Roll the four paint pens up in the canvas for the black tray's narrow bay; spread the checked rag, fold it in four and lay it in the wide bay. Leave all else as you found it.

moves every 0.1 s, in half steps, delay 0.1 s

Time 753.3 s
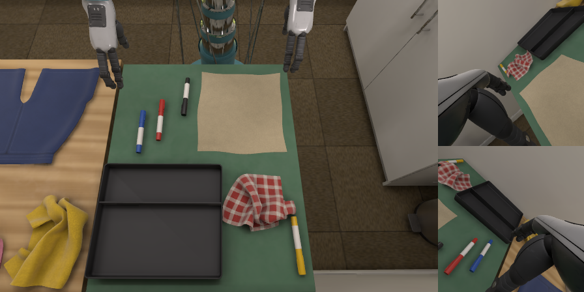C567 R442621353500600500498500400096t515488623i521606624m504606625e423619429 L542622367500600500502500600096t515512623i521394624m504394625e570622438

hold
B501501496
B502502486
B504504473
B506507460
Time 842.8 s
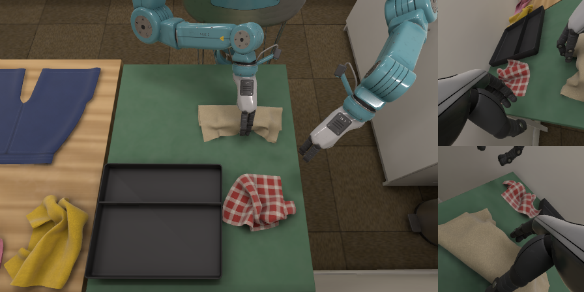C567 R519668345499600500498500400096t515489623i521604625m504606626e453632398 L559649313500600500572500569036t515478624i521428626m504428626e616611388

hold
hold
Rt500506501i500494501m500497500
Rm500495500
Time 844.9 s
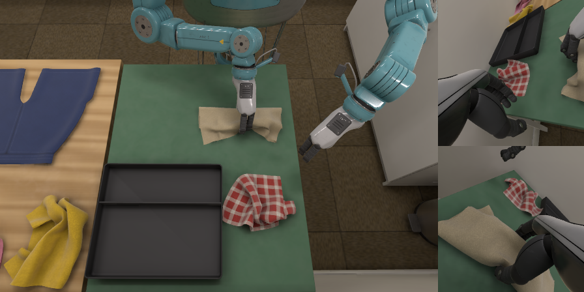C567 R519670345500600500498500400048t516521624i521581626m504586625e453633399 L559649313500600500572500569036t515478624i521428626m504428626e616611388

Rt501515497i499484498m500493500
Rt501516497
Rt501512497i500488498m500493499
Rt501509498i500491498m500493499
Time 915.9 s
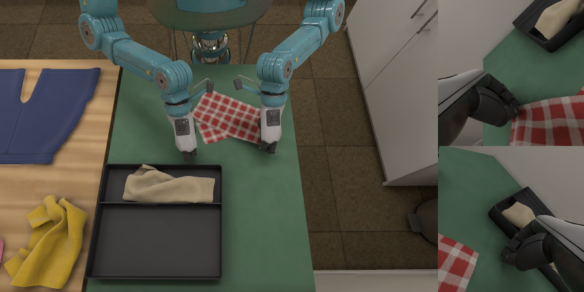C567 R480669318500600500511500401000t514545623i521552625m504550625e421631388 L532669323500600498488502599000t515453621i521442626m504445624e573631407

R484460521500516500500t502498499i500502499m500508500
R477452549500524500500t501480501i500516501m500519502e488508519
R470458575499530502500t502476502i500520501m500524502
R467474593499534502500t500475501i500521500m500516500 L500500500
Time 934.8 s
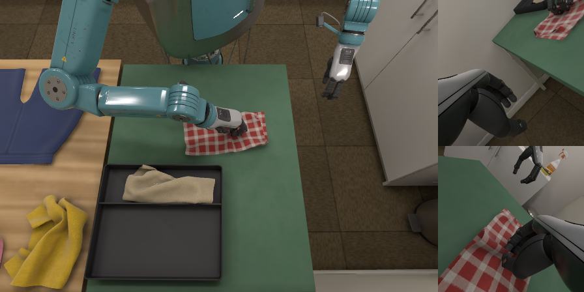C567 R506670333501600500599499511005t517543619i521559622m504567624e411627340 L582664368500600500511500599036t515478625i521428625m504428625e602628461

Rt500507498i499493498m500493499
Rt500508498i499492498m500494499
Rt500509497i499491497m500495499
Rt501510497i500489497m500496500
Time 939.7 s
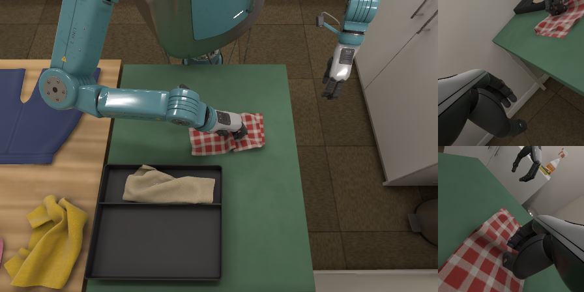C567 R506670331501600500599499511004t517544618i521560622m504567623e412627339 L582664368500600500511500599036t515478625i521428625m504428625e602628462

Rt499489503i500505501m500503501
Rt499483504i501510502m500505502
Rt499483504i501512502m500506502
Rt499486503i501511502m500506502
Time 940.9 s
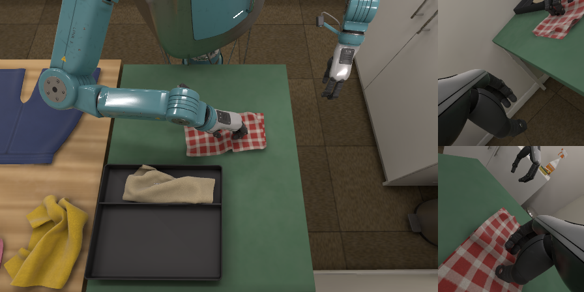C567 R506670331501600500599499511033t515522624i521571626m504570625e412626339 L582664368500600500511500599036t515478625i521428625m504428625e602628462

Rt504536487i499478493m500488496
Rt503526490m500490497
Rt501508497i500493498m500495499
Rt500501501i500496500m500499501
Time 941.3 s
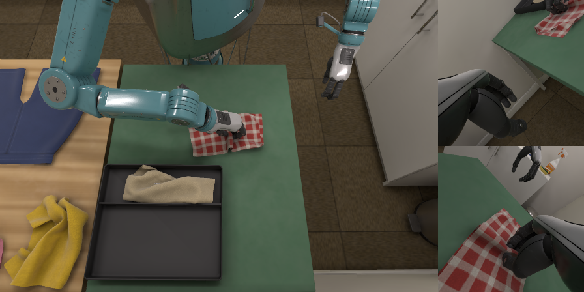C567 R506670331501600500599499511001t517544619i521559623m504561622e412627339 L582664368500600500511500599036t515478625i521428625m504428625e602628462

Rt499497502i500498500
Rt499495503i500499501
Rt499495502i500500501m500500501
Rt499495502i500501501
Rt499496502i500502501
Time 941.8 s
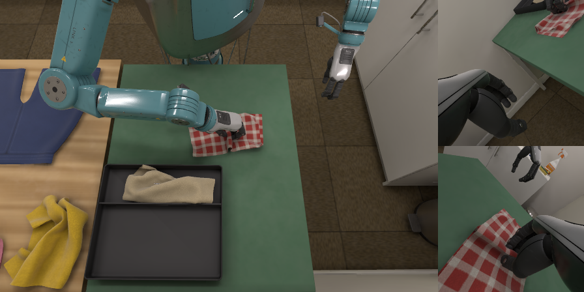C567 R506670331501600500599499511005t516540622i521559624m504560624e412627339 L582664368500600500511500599036t515478625i521428625m504428625e602628462

Rt500496502m500501501
Ri500503501
Rt500496501
Rt499494501i500504501m500502501
Rt499492501i500505501m500504501
Rt499492502
Rt500492502i501505501m500505501
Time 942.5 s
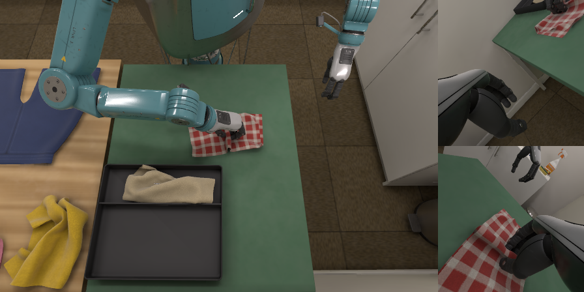C567 R506670331501600500599499511012t515535623i521561625m504562625e412626339 L582664368500600500511500599036t515478625i521428625m504428625e602628462

Rt500492502i501505501
Rt500501500i501500500m500499500
Rt501511497i499493498m500495499
Rt502521492i499486495m500492497
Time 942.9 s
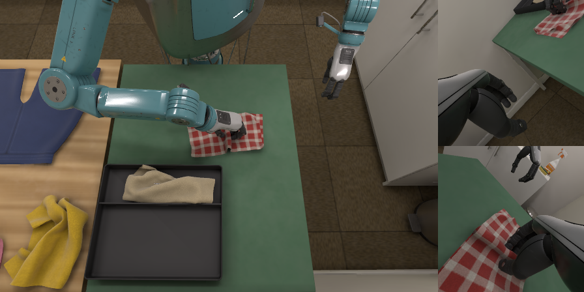C567 R506670331501600500599499511015t515533624i522564625m504564625e412626339 L582664368500600500511500599036t515478625i521428625m504428625e602628462

Rt503525490i499484494m500491497
Ri500488496
hold
R498502499i499487496m501494498
R498500499t502518492i499486495
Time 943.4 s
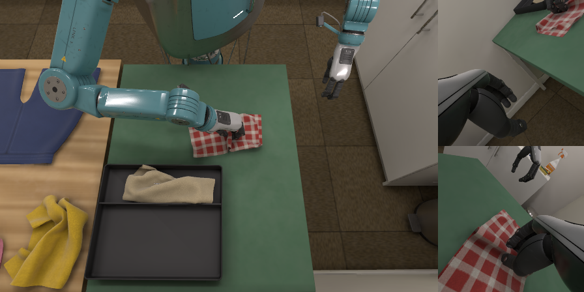C567 R506670331501600500599499511000t517543621i522558624m504558624e412627339 L582664368500600500511500599036t515478625i521428625m504428625e602628462

Rm500493498
Rt502519491i499485494
R500500500m500493497
Rt501520491
R500498500
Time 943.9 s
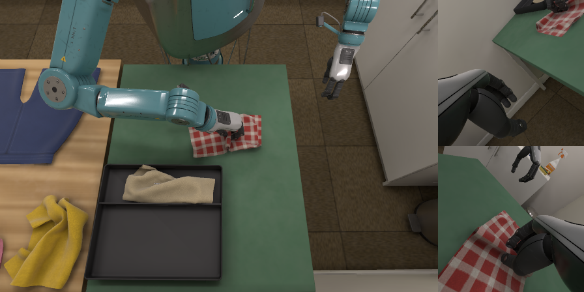C567 R506670331501600500599499511000t517543622i522558624m504556624e412626339 L582664368500600500511500599036t515478625i521428625m504428625e602628462

R500494500
R500484500i498484494m500493497
R500472500
R500464500
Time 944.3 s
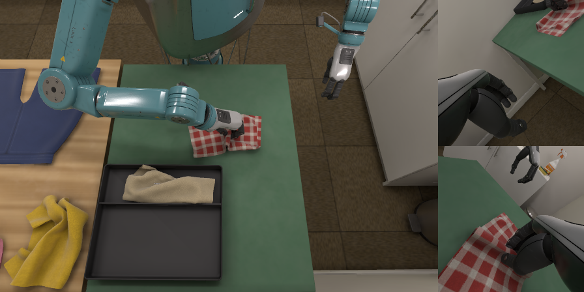C567 R506667331501600500599499511000t516543622i520558624m504556624e412626339 L582664368500600500511500599036t515478625i521428625m504428625e602628462

R501462498t502521490i500483493
R500470500
hold
hold
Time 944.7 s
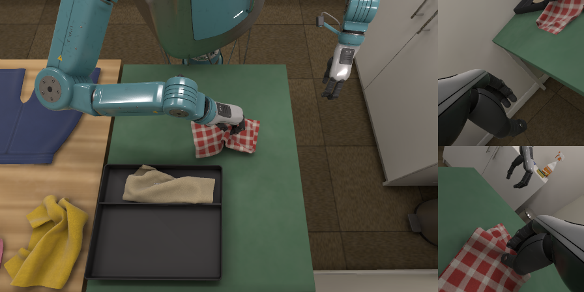C567 R506660331501600500599499511000t516543622i520558625m503555623e412624336 L582664368500600500511500599036t515478625i521428625m504428625e602628462

R500500500
hold
R500488500
R500466500t502520491
R500436500i499484494
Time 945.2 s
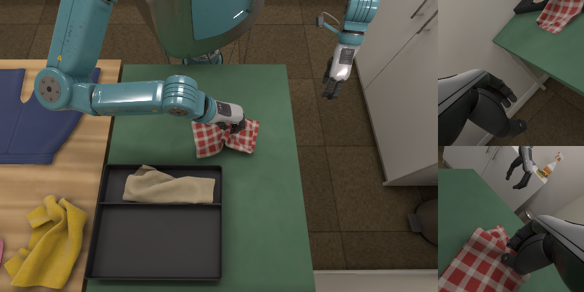C567 R506659331501600500599499511000t517543622i521558625m504555623e412623336 L582664368500600500511500599036t515478625i521428625m504428625e602628462

R500410500
R496398495m501495498
R487394486498502499500
R471408469497504501500
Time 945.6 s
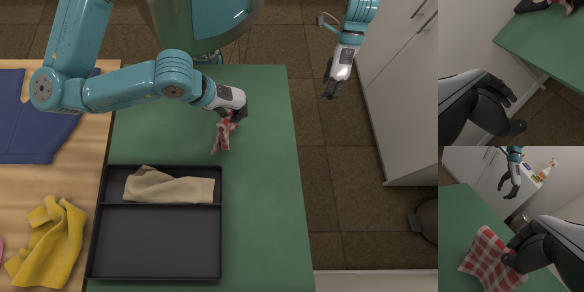C567 R505639330501600500599499511000t516543622i519558625m504554623e414618331 L582664368500600500511500599036t515478625i521428625m504428625e602628462

R454430449497502501500
R438456432497502501500
R430480423497504501500
R427494419497504501500
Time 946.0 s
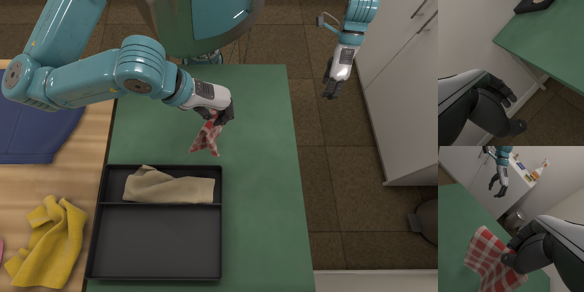C567 R494626318501600497600499509000t516543622i519558625m504554623e408608328 L582664368500600500511500599036t515478625i521428625m504428625e602628462

R427500419497504501500
R427500419497504501500
R427500419496504500500
R427500419
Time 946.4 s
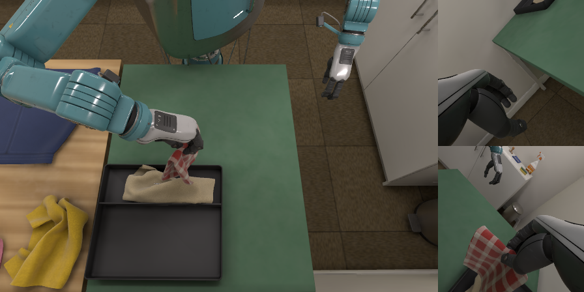C567 R478625300501600495600499506000t516543622i519558625m504554623e397600333 L582664368500600500511500599036t515478625i521428625m504428625e602628462

R425500418496504503500
R425500418496504503500
R427500419495504502500
R429500420
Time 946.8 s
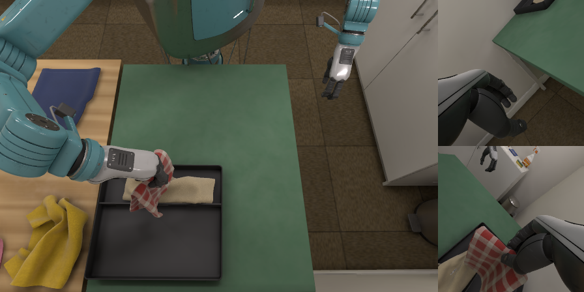C567 R462625282501600493600499504000t516543622i519558625m504554623e395597334 L582664368500600500511500599036t515478625i521428625m504428625e602628462

R427500419496504503500
R427506419496504503500
R429516420496504503500
R440538433
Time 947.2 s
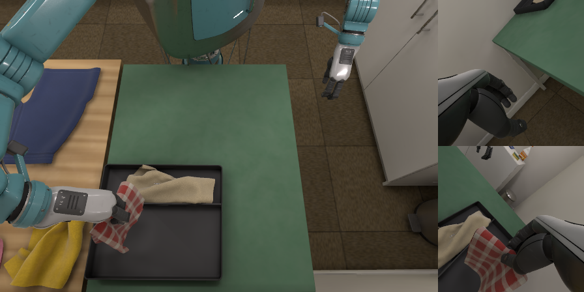C567 R444627263501600491600499501000t516543622i519558625m504554624e402597328 L582664368500600500511500599036t515478625i521428625m504428625e602628462

R455568452
R476578472498500504500
R495562488499500506500
R517546498498500508500
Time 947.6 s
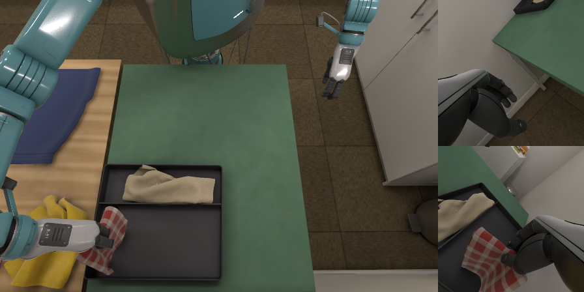C567 R438639256500600490600500501000t516543622i519558625m504554624e407599326 L582664368500600500511500599036t515478625i521428625m504428625e602628462

R536538501497500510500
R548540498499500511500
R556542497500500509500
R561546500501500507500
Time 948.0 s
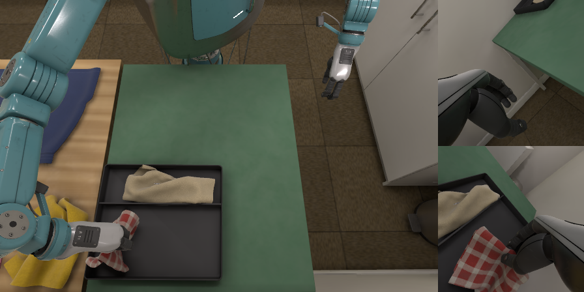C567 R446648256493599490600507501000t516543622i519558625m504554623e410603325 L582664368500600500511500599036t515478625i521428625m504428625e602628462

R563552501499502506500
R564552499499500506500
R565550500500500509500
R567542501500500509500
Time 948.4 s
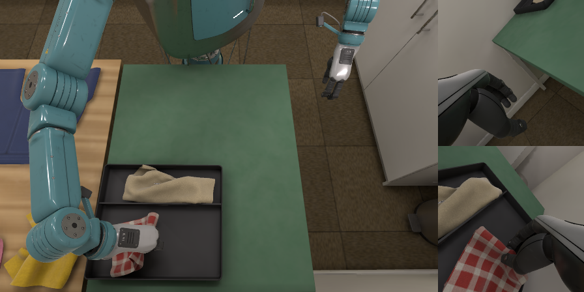C567 R459659256488599490599512501000t516543622i519558625m504554623e418609324 L582664368500600500511500599036t515478625i521428625m504428625e602628461

R565534500499500506500
R564524499500500504500
R559516499
R549512501
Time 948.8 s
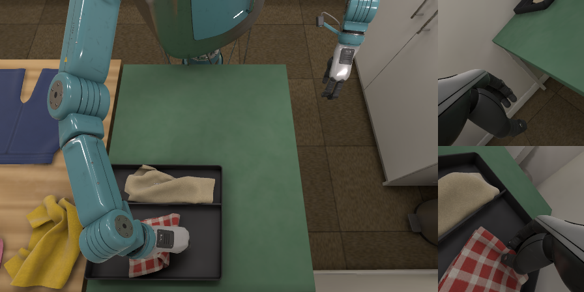C567 R473666256483598490598517500000t516543622i519558625m504554623e428612322 L582664368500600500511500599036t515478625i521428625m504428625e602628461

R534510500
R521506499
hold
hold
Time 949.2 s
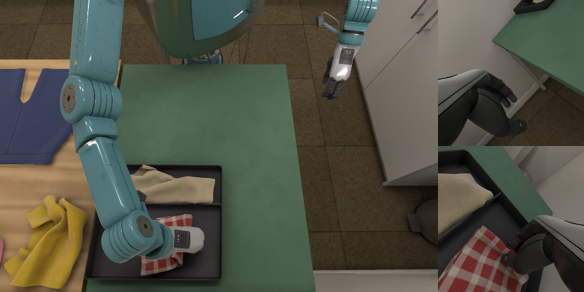C567 R479668256483598490598517500000t516543622i519558625m504554624e435612321 L582664368500600500511500599036t515478625i521428625m504428625e602628461

hold
hold
R510500507
R519500515
R525500517
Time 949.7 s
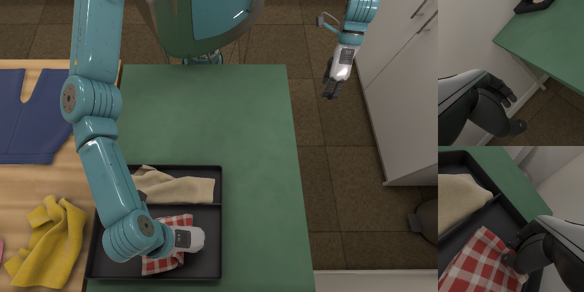C567 R480668256483598490599517500000t516543622i519558625m504554624e434612321 L582664368500600500511500599036t515478625i521428625m504428625e602628462

R526502516
R520504508
R513502505
R511502501t501513495i501489496m500498499
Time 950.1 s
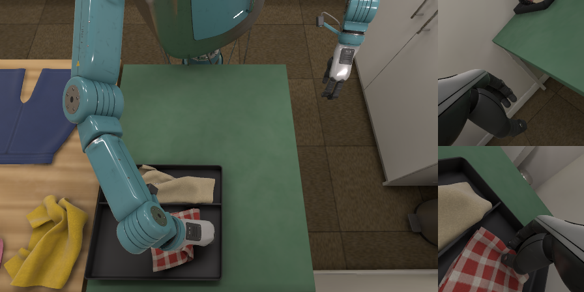C567 R485668259483598490598517500000t516543622i519557625m504554624e435614322 L582664368500600500511500599036t515478625i521428625m504428625e602628462

R511502501t500501500i502496499m500502501
R513498500t499487502i502507501m500511502
R516494499t498491502i501502501m500506502
R512490499t498485501i500509500m500509501
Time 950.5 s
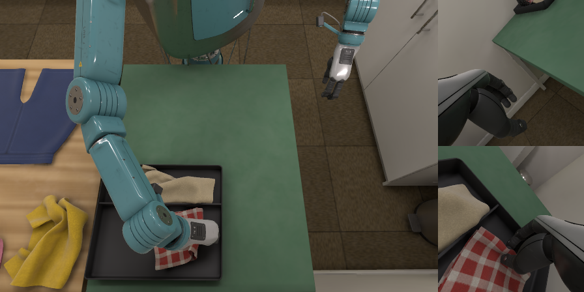C567 R488668260483598490598517500002t516541623i521558625m504557624e436614322 L582664368500600500511500599036t515478625i521428625m504428625e602628462

R507484499t499488500i500509500m500508500
R504474500t500491500
R503470499i500504500
R503470499
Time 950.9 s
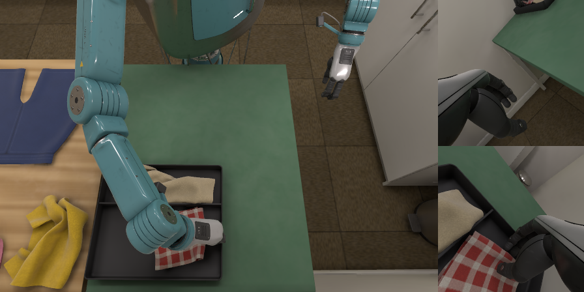C567 R490663260483598490598517500029t515525624i521569626m504568625e437613321 L582664368500600500511500599036t515478625i521428625m504428625e602628462

R500474500e489486494
R500484500
R500494500t500501500
hold
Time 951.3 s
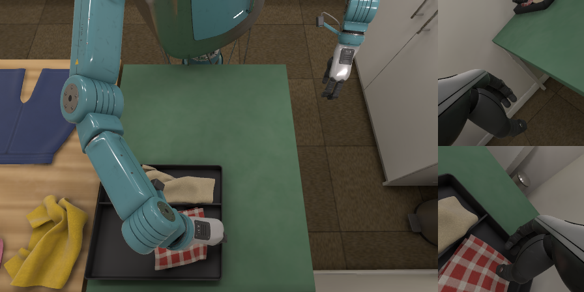C567 R490659259483598490598517500030t515524624i521569625m504569625e436611320 L582664368500600500511500599036t515478625i521428625m504428625e603628461

hold
R499478506499506497500t500495500i500506500m500505500
R500452518500514496500t500489500i500511500m500511500
R501432541501524494500t500484500i500516500m500516500
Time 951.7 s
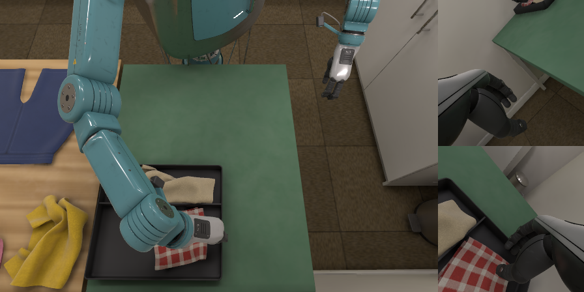C567 R490656260484598490599516497034t515522624i521572625m504571625e435611320 L582664368500600500511500599036t515478625i521428625m504428625e603628461

R504428565502530492500t500482500i500517500m500518500
R508448590502532492500t500484500i500515500m500515500
R508470601503530490500m500510500
R508486590505526491500
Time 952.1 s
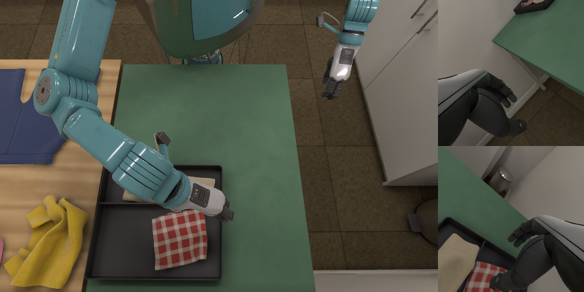C567 R491643276487599493596511476074t515503625i521591626m504591626e422612324 L582664368500600500511500599036t515478625i521428625m504428625e603628461

R507496569503520495500
R506500557503516495500
R504500556503516495500
R504498556503516495500
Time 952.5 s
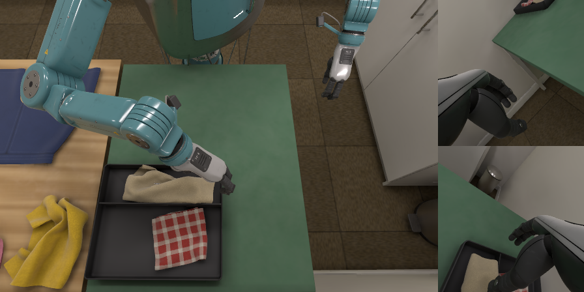C567 R492642291491600496592507462080t515499625i521594626m504594625e413614329 L582664368500600500511500599036t515478625i521428625m504428625e603628462

R506498557502516496500
R504498556502516496500
R504498556502516496500
R504498556502514496500
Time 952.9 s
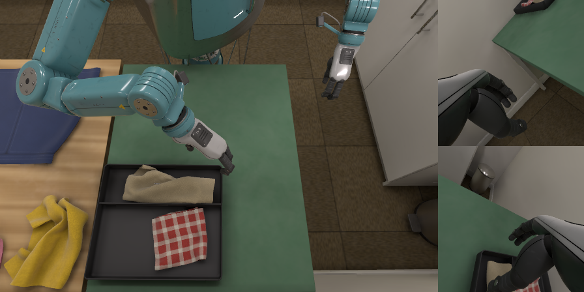C567 R494641304494600498587504451080t515499625i521594626m504594625e409615332 L582664368500600500511500599036t515478625i521428625m504428625e603628461

R506500557502514496500
R506498557501516494500
R504498556501516494500
R504498556502516496500
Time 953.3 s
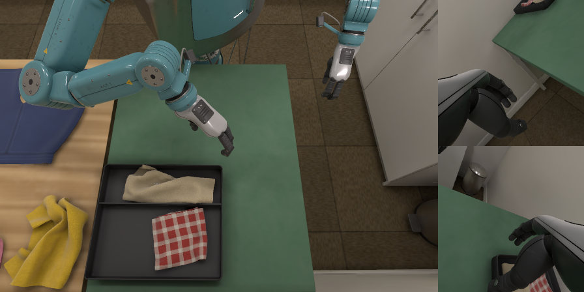C567 R495641316498600499581501441080t515499625i521594626m504594625e408617334 L582664368500600500511500599036t515478625i521428625m504428625e603628461

R507498551502514496500
R505500530501508498500
hold
hold
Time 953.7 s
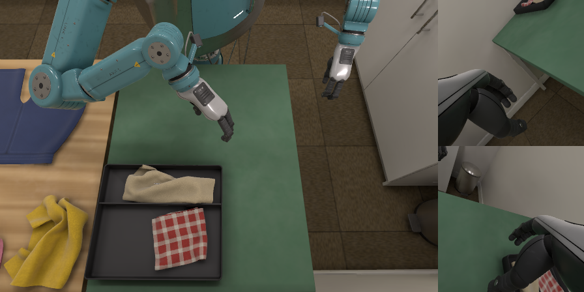C567 R496640325500600500575500434080t515499625i521594626m504594625e410621335 L582664368500600500511500599036t515478625i521428625m504428625e603628461

R500500500
hold
hold
hold
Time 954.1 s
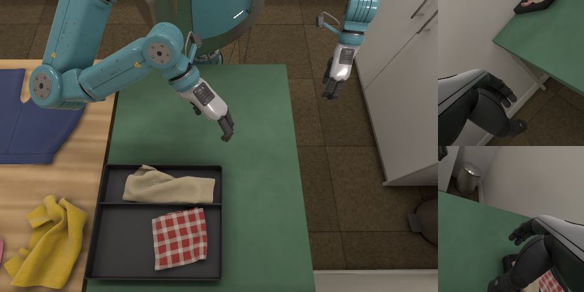C567 R496641325500600500575500434080t515499625i521594626m504594625e410621335 L582664368500600500511500599036t515478625i521428625m504428625e603628461

hold
hold
hold
hold
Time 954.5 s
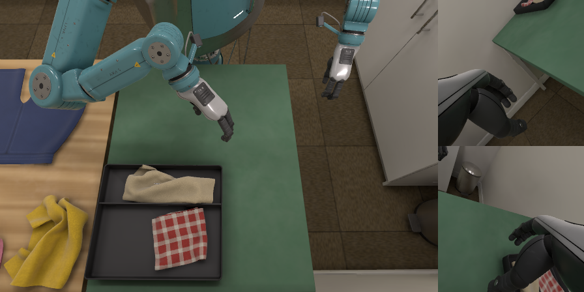C567 R496640325500600500576500434080t515499625i521594626m504594625e410621335 L582664368500600500511500599036t515478625i521428625m504428625e603628461

done
